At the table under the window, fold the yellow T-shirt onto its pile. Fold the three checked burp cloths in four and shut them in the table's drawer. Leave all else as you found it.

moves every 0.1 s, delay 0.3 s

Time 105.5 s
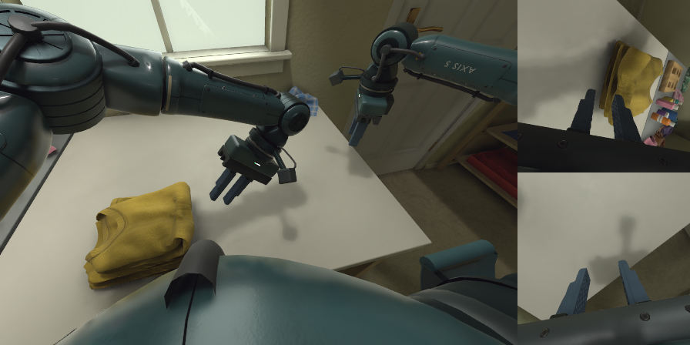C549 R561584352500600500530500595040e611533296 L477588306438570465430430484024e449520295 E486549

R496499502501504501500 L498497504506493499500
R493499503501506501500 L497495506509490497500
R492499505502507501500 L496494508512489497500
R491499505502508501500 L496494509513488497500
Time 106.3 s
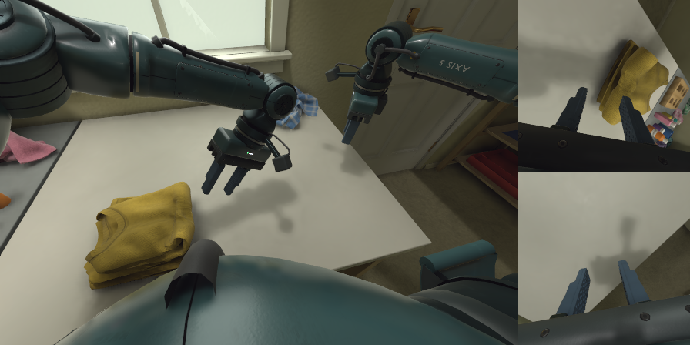C549 R556584354498600503543498590040e610533298 L476585311450581470433441455045e441514294 E486549

R492498505502508501500 L496495510513487497500e487487494
R492499505502509501500 L496495510513487497500
R492500505502509501500 L496495510513488497500
R492500505502508501500 L497496510513488497500
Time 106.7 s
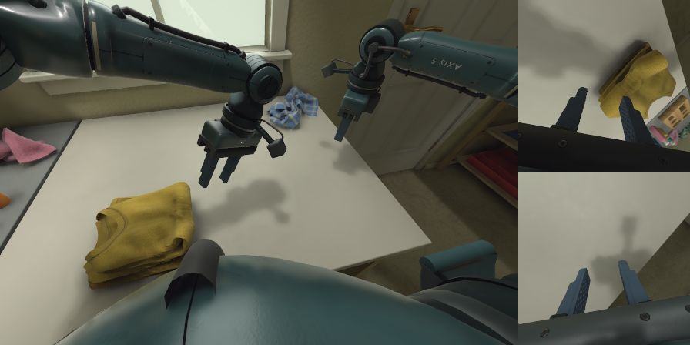C549 R553583356498600506552496585040e608533299 L474582314458587476440453435045e437509292 E486549

R492499505502508501500 L497496510513487497500
R493499506502508501500 L496497510513487496500
R493499506503508501500 L496497510513488496500
R493500505503508501500 L496498510513488497500e493489492
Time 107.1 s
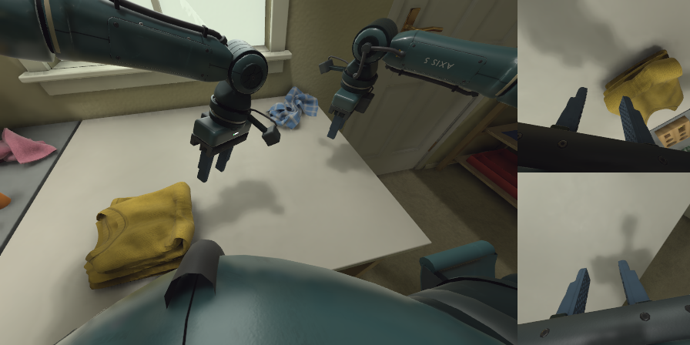C549 R550583358497600509562495578040e607533301 L473580318465593487452470418045e432504289 E486549

R493500505502508501500 L497499510512487497500e495490493
R493500506502507501500 L497500510509486496500e493495495
R493500506502506502500 L497500510507485494500e490498497
R493500505502505502500 L497501509506485493500e489500497
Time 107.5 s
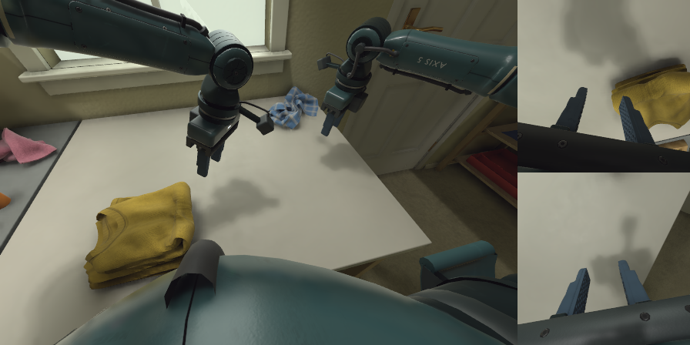C549 R547583361497599513571493570040e605533303 L471579323472596499467489406045e428500287 E486549

R493500505502505502500 L498501508505485492500e489500497
R493500506502505502500 L498501508505484492500
R493500506501505502500 L498500509505484492500
R494500506501505501500 L498500508505484493500
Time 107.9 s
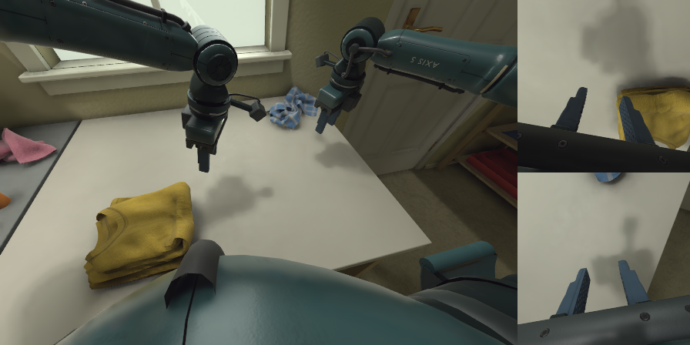C549 R544583363496599516577493563040e603532304 L470579327480598504488501401045e424499285 E486549

R494500506502506501500e497496502 L498500509505484493500
R493500506502505502500 L498500509505484492500
R493499505502505502500 L497500509505485492500
R493500506502505502500 L497501509505485493500
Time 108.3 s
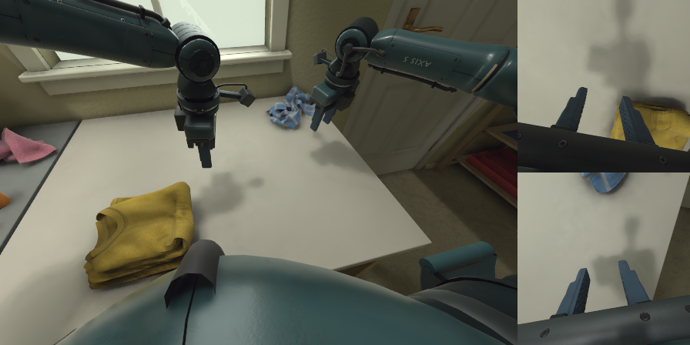C549 R541583366495598518582494557040e601533306 L469579330490599508512509401045e419499284 E486549

R494500506502505502500 L497501509505484493500e494497495
R494500506502505502500 L498501509505484492500
R494499506502506502500 L498500509505484492500
R494500506502506502500 L497500510505484492500
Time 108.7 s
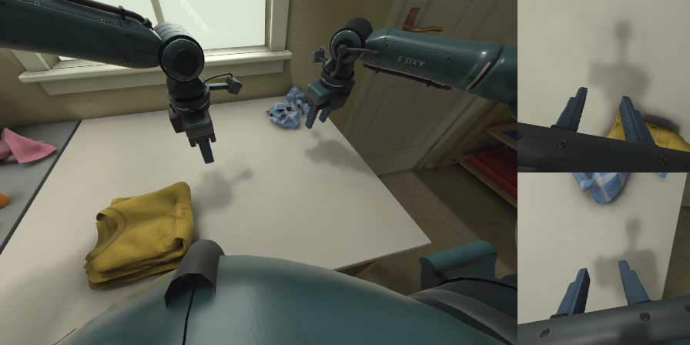C549 R538583368494597522586495550040e600532307 L468580334499599514535513407045e415499282 E486549

R494500506502505502500 L497500509505484492500
R494500506502505501500 L497501509505485493500
R494500506502505501500 L497501509505485493500e498495496
R495501506501505502500 L497501510505484493500
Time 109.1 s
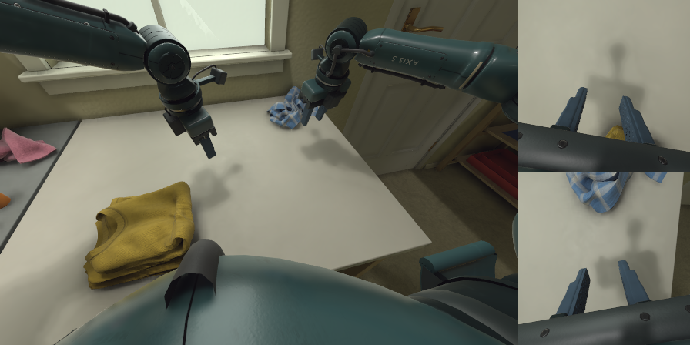C549 R536582371493597525590496542040e598532308 L467580338506597521558514420045e412498280 E486549

R495500506502505502500 L498501510505484492500e495500498
R495500506502505502500 L498502509505484492500e491506499
R494500506502505502500 L497502509505484492500e489509500
R495500507502506502500 L497502509505484493500e490508500
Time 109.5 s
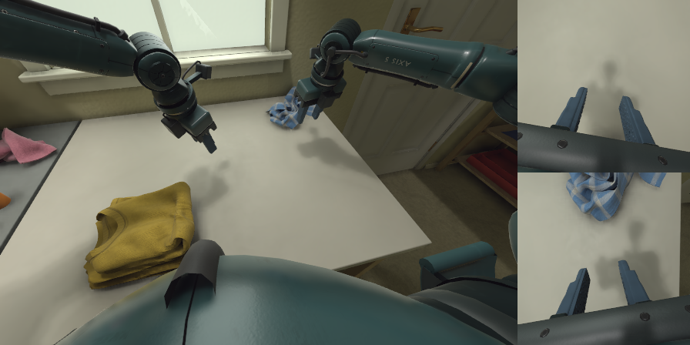C549 R533583373492596528593497535040e596532310 L466580342511595531576512436045e411497279 E486549

R495500507502505502500 L497501509505485493500e494505500
R496500506501505501500 L497502508505486493500e495505500
R496500505501504501500 L497502507504487494500e494508501
R497500504501503501500 L498501506503490496500e495506501
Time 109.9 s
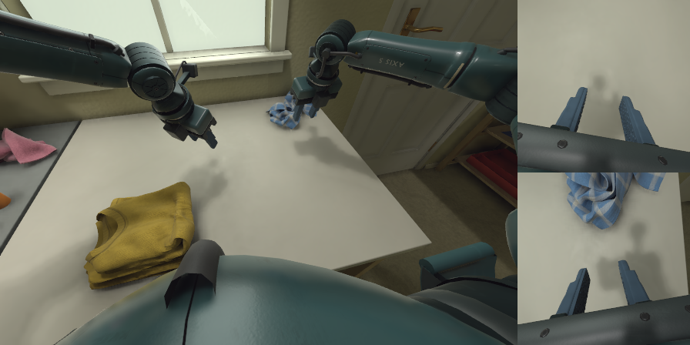C549 R531583376492595531596499528040e594532311 L465581346513591540590506456045e407500279 E486549

R498500502501502501500 L498501504502494497500e498502500
R499500501 L500500502502497498500e500499499
hold
L500500500
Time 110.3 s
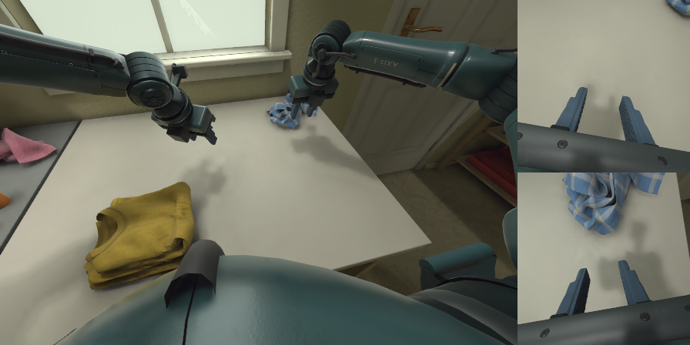C549 R530583378492594533597500523040e593533312 L464582349513587547596501472045e405503279 E486549

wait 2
B500496500
B500490500
B500483500
B500476500
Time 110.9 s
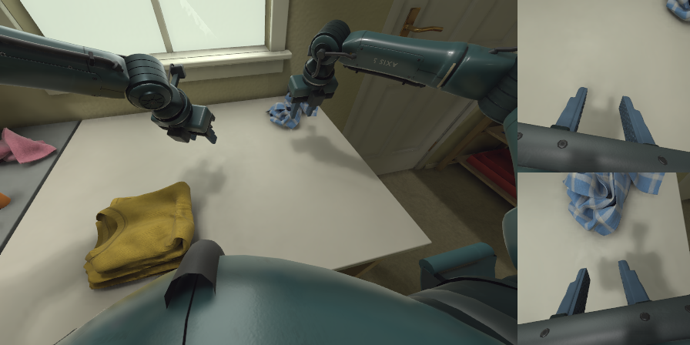C549 R529583378492594533598500522040e593533312 L464581349513586548596500474045e405502279 E486549

B500471500
B500468500
B500466500
B500466500
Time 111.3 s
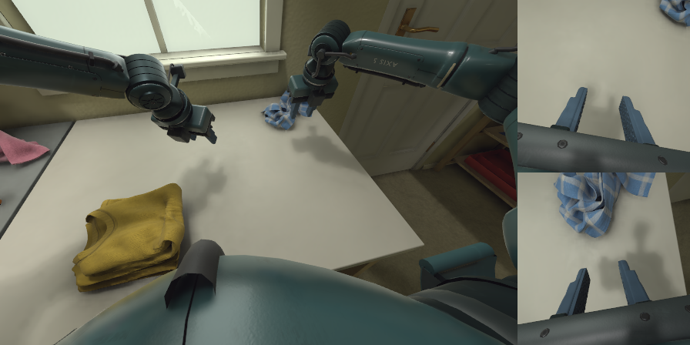C549 R529582378492594533598500522040e593532312 L464582349513586548596500474045e405502279 E486549

B500467500
B500470500
B500473500
B500479500
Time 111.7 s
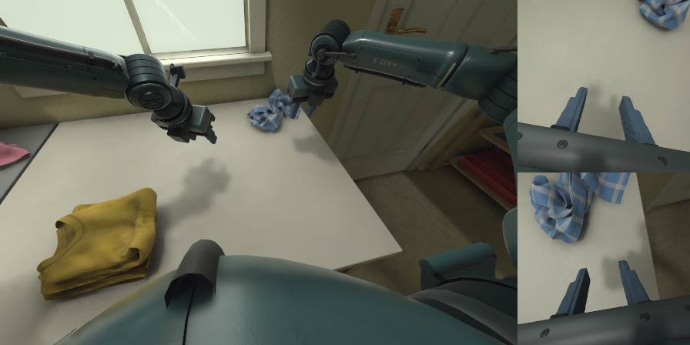C549 R529583378492594533598500522040e594532312 L464582349513587548596500474045e406502279 E486549

B500485500
B500493500
hold
hold
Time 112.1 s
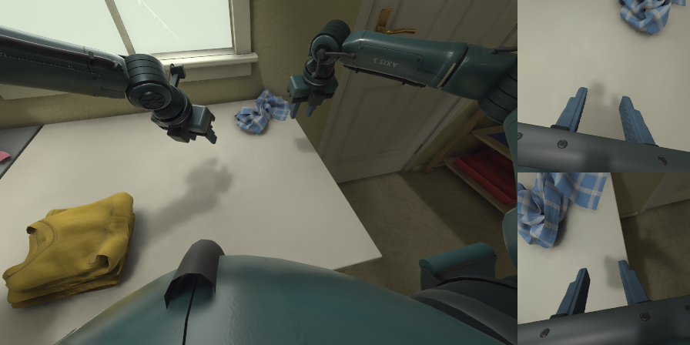C549 R529583378492594533598500522040e592532312 L464582349513587548596500474045e404502279 E486549

B500500500 E502500
E516497
E541493
E573488
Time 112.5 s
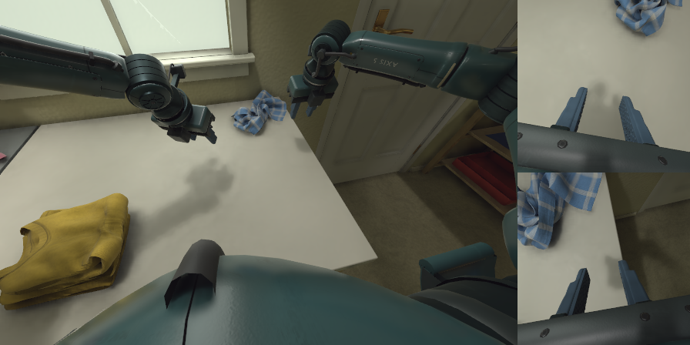C549 R529583378492594533598500522040e593533312 L464582349513587548596500474045e405502279 E486549

E604483
E631478
E650475
E660473
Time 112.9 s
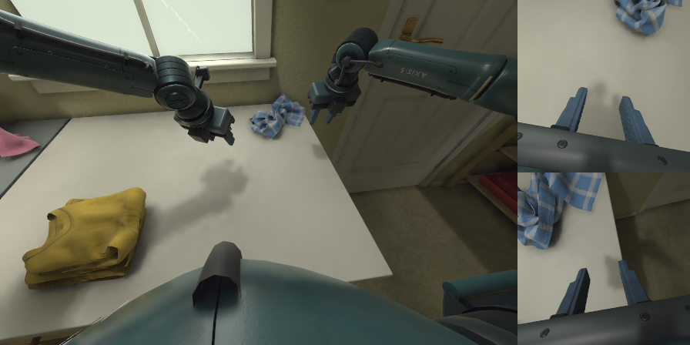C548 R549583372497594534600500509040e603533298 L481582353520587546592500461045e412503291 E494547

E661473
E653475
E636478
E610482
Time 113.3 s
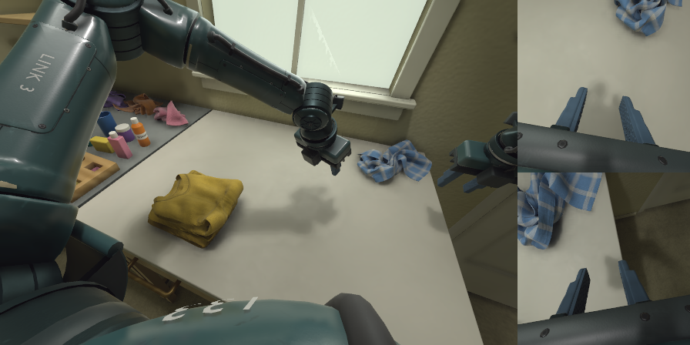C542 R621585318516594530588500452040e624535226 L553584340542587527555500416045e462505326 E528542

E578487
hold
hold
hold
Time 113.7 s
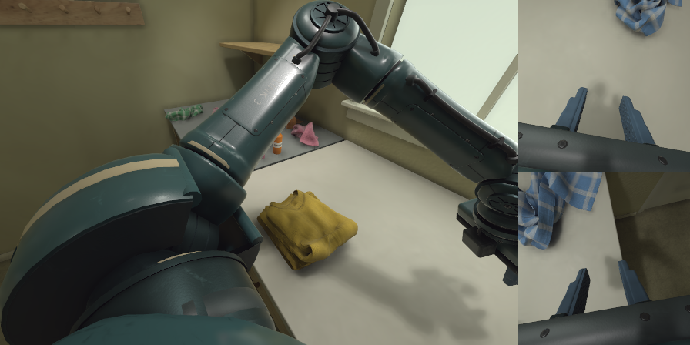C537 R651588230531594515544500410040e602538153 L608587287550587499497500400045e525507328 E563536

hold
hold
hold
hold
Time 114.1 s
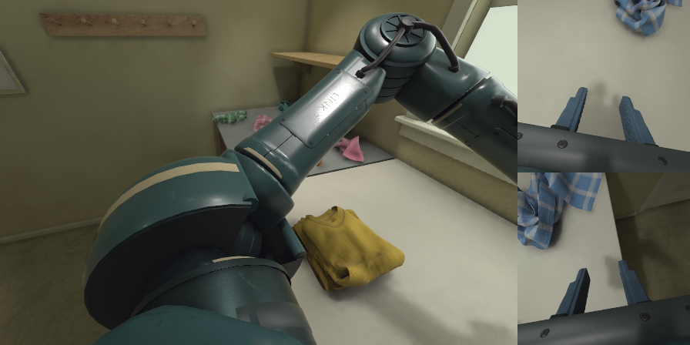C535 R650588207532594511530500405040e590538138 L616587270549587491482500402045e540508323 E571534

E498500
E488500
E469499
E444499
E418498
E393498
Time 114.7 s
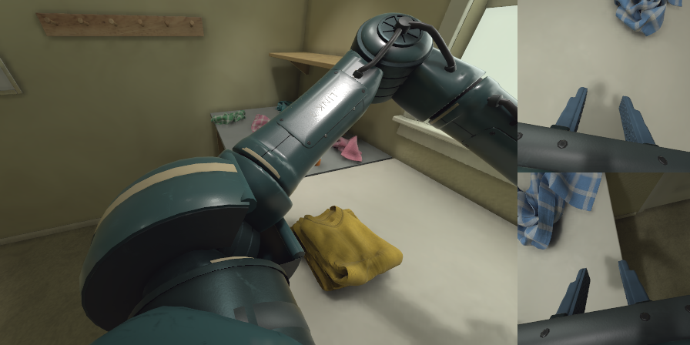C535 R650588210532594511532500405040e591538140 L615587272550587492484500401045e538508324 E570534

E372497
E353497
E338497
E326497
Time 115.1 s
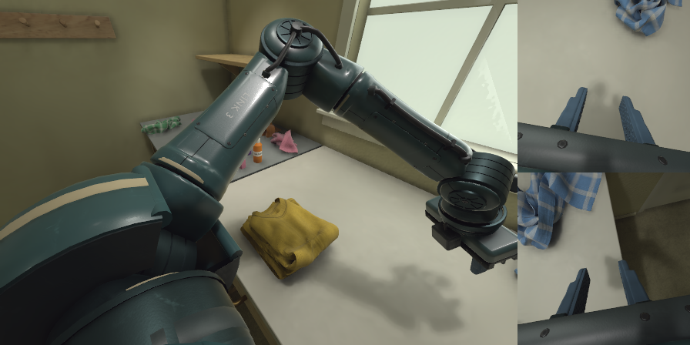C535 R646588264526594522563500422040e615538178 L591587310549587510519500402045e502508331 E550534

E319497
E316496
E318496
E324496
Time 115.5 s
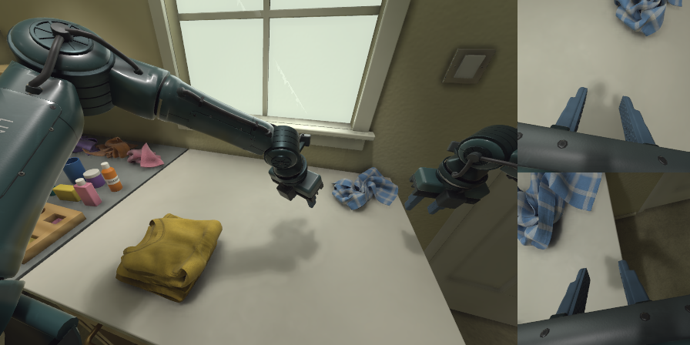C534 R588589349507594534598500480040e619539263 L517588350532587539577500436045e434509310 E511533

E336497
E350497
E369498
E390498
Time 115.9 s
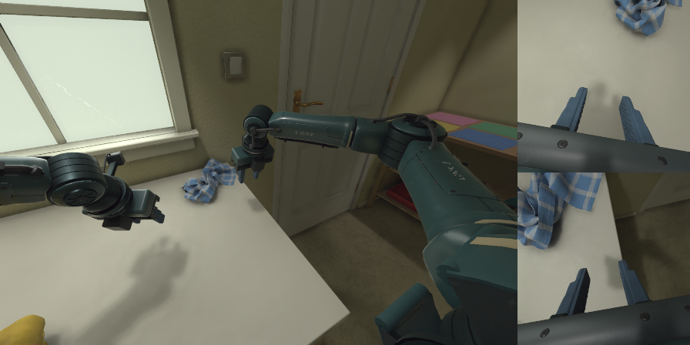C533 R476589377481594529584500554040e558539337 L424588328496587550600500508045e393509241 E466532

E415498
E442499
hold
hold
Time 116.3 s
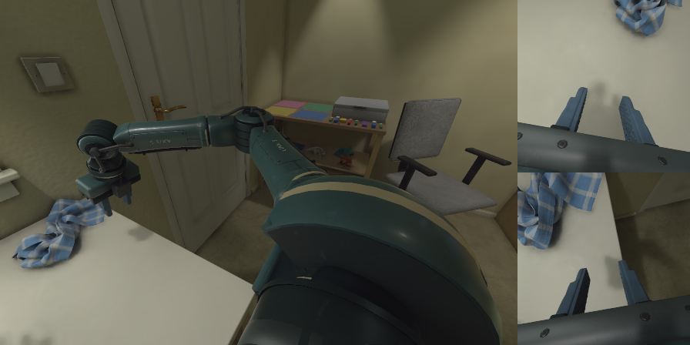C532 R394589339468594513539500592040e485539352 L379588269468587539578500563045e402509180 E432532

hold
hold
hold
hold
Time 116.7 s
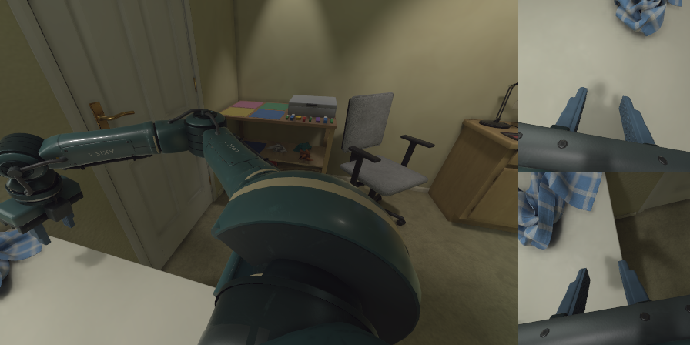C532 R383589327467594510529500596040e471539350 L375588256464587535570500571045e408509170 E426532

hold
E503501
E520505
E549514
E584523
E615532
E635538
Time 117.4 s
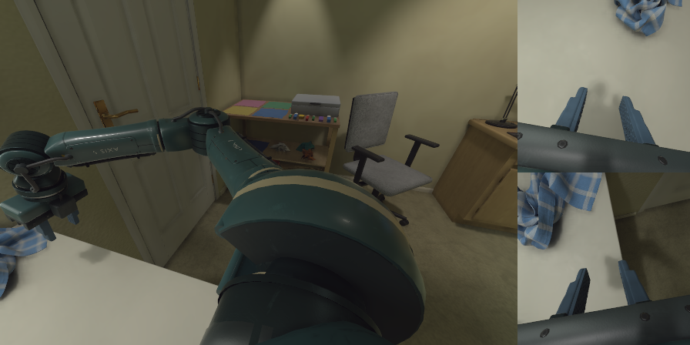C533 R390589334468594512535500594040e480539351 L378588264467587538575500566045e404509176 E430533

E644540
E638539
E619533
E589525
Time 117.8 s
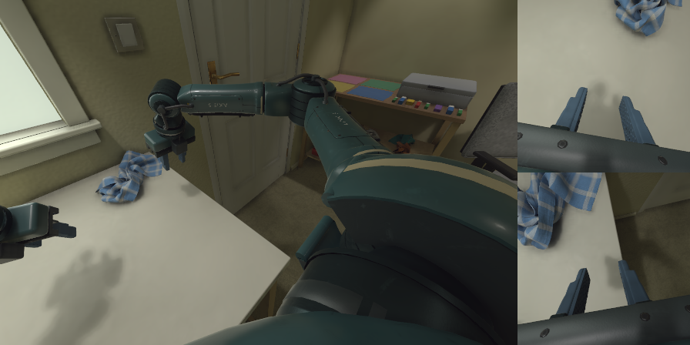C540 R447586371476594524572500569040e535536348 L406585313486587548596500527045e392506222 E455540

E553515
hold
hold
hold
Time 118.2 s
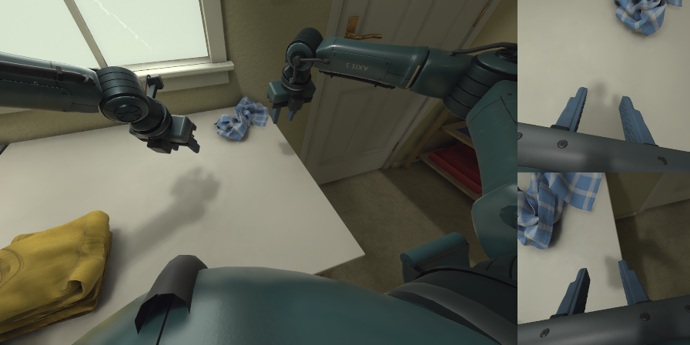C548 R521583379490594533596500527040e588533317 L457582347510587549598500479045e402503274 E483548

hold
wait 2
R497500509501500500516
R494501519502500501500
R491503529504500501500
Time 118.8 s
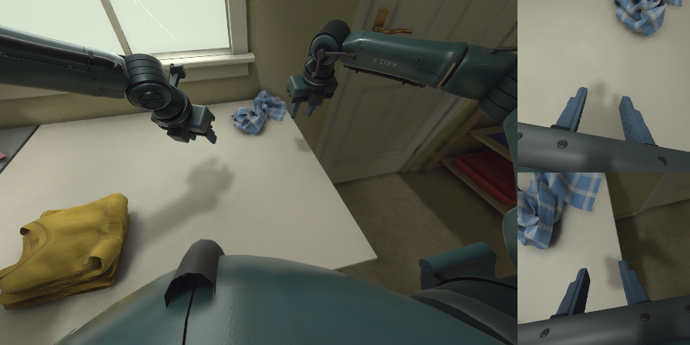C549 R529583378492594533598500522040e593532312 L464582349513587548596500474045e405502279 E486549

R490505534505500501500
R489507535505500501500
R489508533505500501500
R489511530505500501500
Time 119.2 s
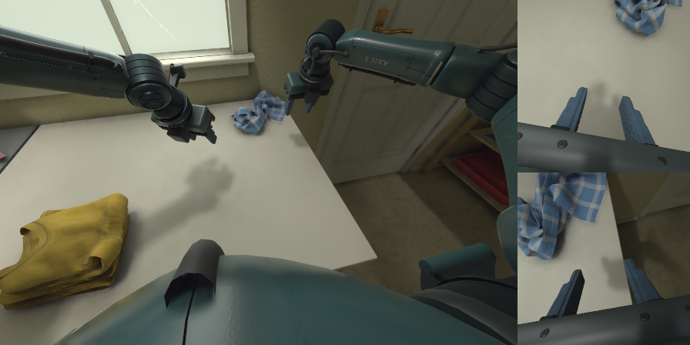C549 R527583385491593536598501522056e588533315 L464582349513587548596500474045e405502279 E486549

R489514527504500501500
R491519523503500500500
R493521518503500500500
R495518513
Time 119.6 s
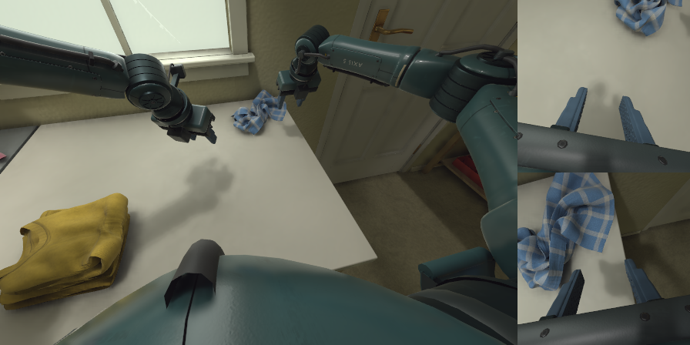C549 R523587399490590542598500522056e578536319 L464581349513587548596500474045e405502279 E486549

R497513509
R498507504501500500500
R499502501
hold
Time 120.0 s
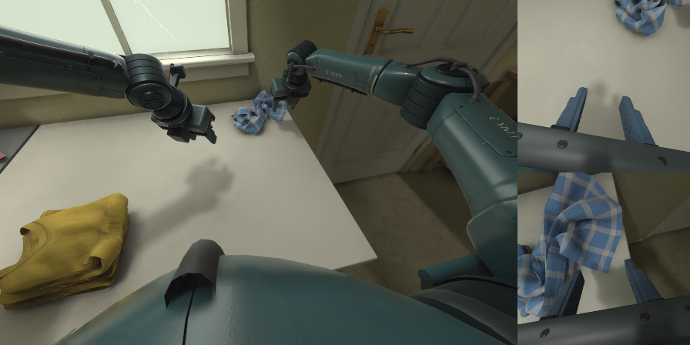C549 R519595408490589545598500522056e569542322 L464581349513587548596500474045e405502279 E486549

hold
R498501502500497501493
R497504504500493501500
R495508506500490500493
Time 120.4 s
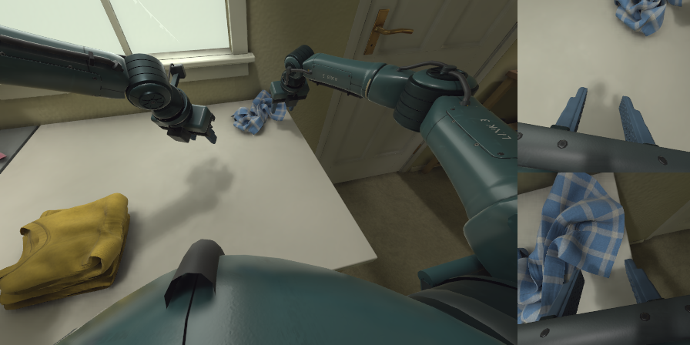C549 R519596408490588546598500522056e568542322 L464581349513587548596500474045e405502279 E486549

R494511507501488500493
R495513506500489500500
R497514505500492500500
R498513503500495500500
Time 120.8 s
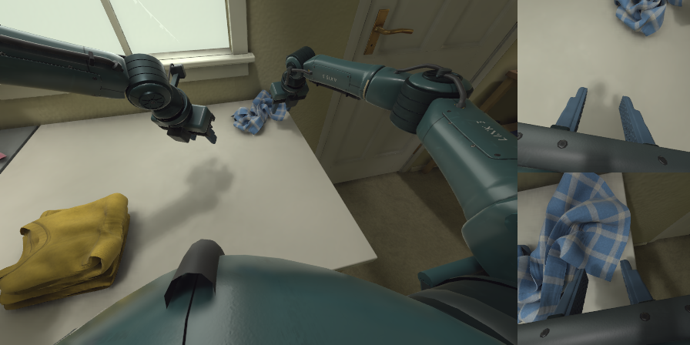C549 R518598410486588545595500530044e567543322 L464581349513587548596500474045e405502279 E486549

R499510502500497500500
R500505501
hold
hold
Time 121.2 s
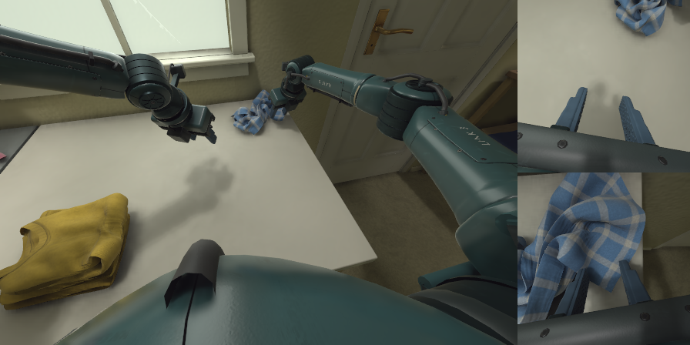C549 R516604412480588543591500542042e563547322 L464582349513587548596500474045e405502279 E486549

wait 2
R500501501
R500502501
R499503501
R499503501
R499504501
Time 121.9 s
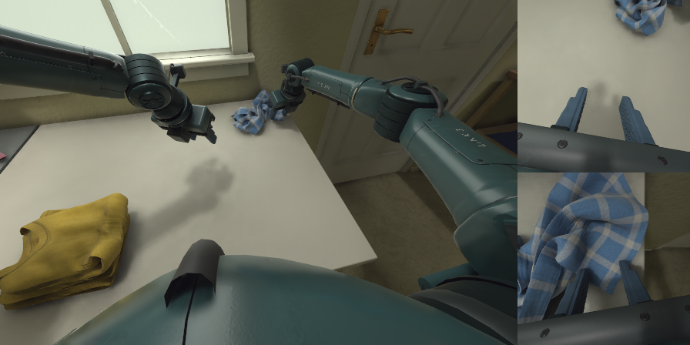C549 R516605412480588542590500543042e562548323 L464581349513587548596500474045e405502279 E486549

hold
R500503500500500500500
R500504500
hold
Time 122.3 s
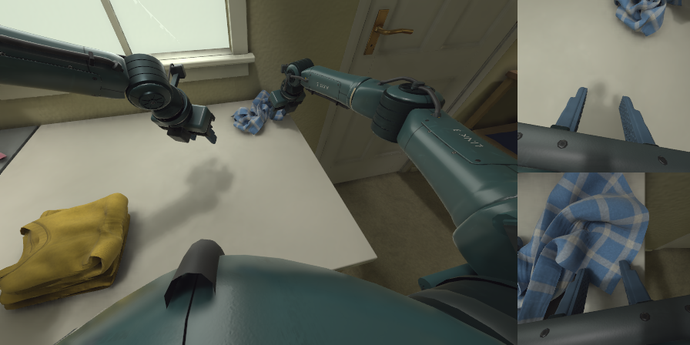C549 R516605413479588542590500543042e561548323 L464581349513586548596500474045e405502279 E486549

hold
R500504500500500499493
hold
R500504500500500500493
R500504500500500500493
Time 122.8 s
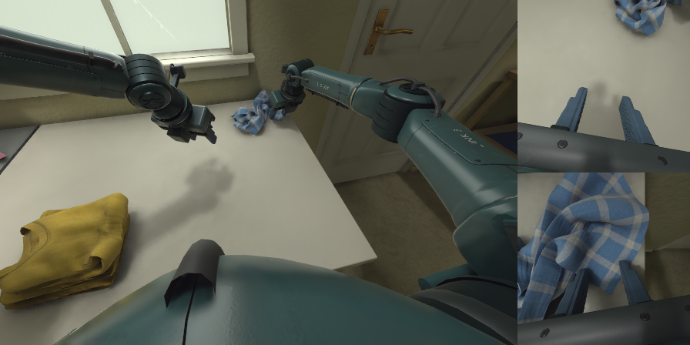C549 R516605413479588543590501543042e561548323 L464581349513586548596500474045e405502279 E486549

R501504501500500499493
R501505501499500499493
R501504500499500499493
R500504500500500500493
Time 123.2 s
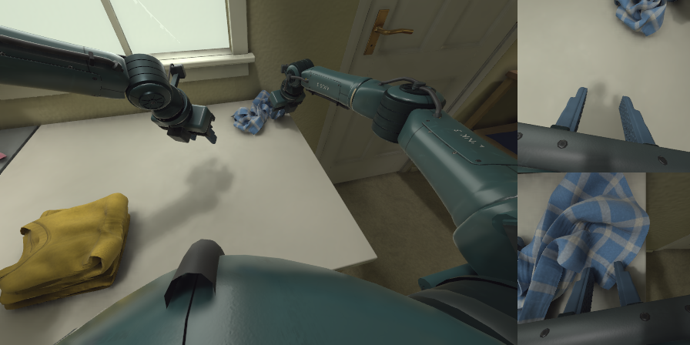C549 R515605413479588543590501543028e562548323 L464581349513586548596500474045e405502279 E486549

R500505500500500500493
R501505500500500500494
R501505499499500499496
hold
